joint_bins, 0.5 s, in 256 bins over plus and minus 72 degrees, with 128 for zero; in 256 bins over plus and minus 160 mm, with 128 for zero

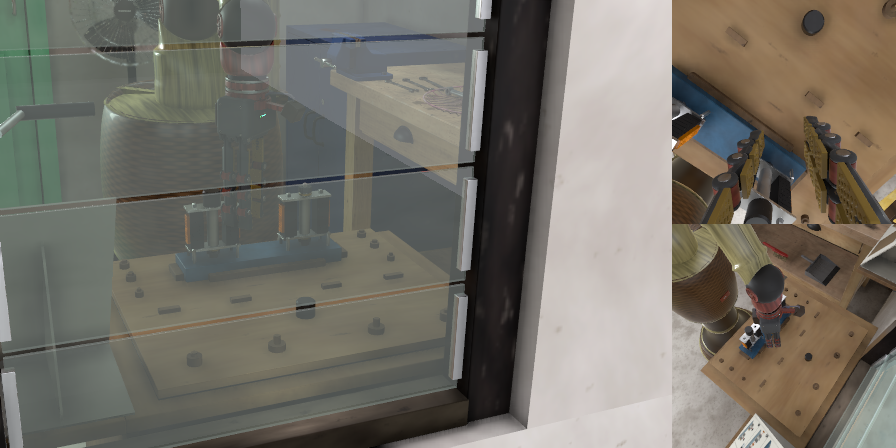R joints 10 12 37 92 0 40 133, 559 -92 146, -1 0 -100, 60 -80 -1, 41. Torso joints 254. Base. Camera 1772 -566 596, -84 43 -34, 45 89 2

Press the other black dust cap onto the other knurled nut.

121 154 122 102 128 133 135 79 128 128 128 128
